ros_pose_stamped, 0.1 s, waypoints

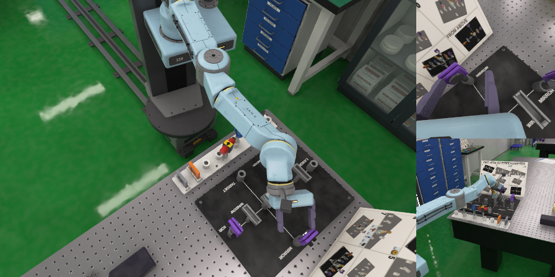R 943 -43 118, 79 -24 -56, -29 -96 0, 72. Camera 1010 -309 860, -44 22 -87, 40 92 3
pose: {position: {x: 0.9427, y: -0.0430, z: 0.1184}, orientation: {x: 0.874, y: -0.129, z: 0.463, w: 0.067}}
gripper: {position: 0.0720}

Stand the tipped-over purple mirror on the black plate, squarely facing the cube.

pose: {position: {x: 0.9419, y: -0.0450, z: 0.1184}, orientation: {x: 0.875, y: -0.128, z: 0.463, w: 0.068}}
